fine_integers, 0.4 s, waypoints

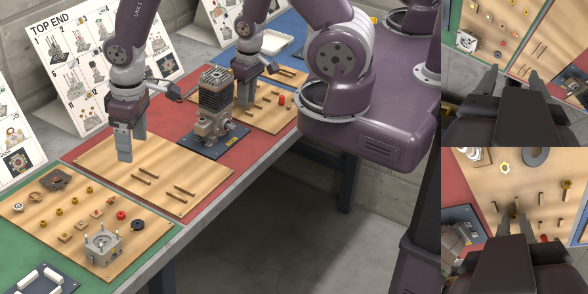R 454 -161 891, 0 0 -100, 0 -100 0, 25. L 422 317 1035, 0 0 -100, 34 -94 0, 68. Base. Camera -291 1036 1771, 46 -66 -59, -82 -58 2
45364,-16123,89146,-31410,-68,43,2479,42216,31728,103454,-30925,-5501,-46,6790,0,0,0

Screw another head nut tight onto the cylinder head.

45356,-16086,88467,-31408,-54,-2,2479,42199,31748,103453,-30927,-5501,-41,6790,-6,8,-1
